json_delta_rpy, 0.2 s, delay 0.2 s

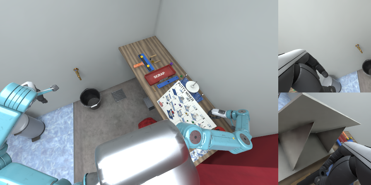R 36 -673 157, 3 2 -100, 89 46 4, 6, tips 15 31 124, 16 59 126, 7 44 66. L 459 263 555, 3 1 -100, -94 -34 -3, 14, tips 15 -26 124, 15 -67 125, 7 -43 74. Base. Camera 62 31 1107, 38 -27 -88, -46 -88 8

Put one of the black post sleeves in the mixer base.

{"right": {"position": {"x": 16.2, "y": -8.2, "z": 37.9}, "rotation": {"roll": 0.3, "pitch": -0.4, "yaw": -3.7}, "grip": 0.00}}
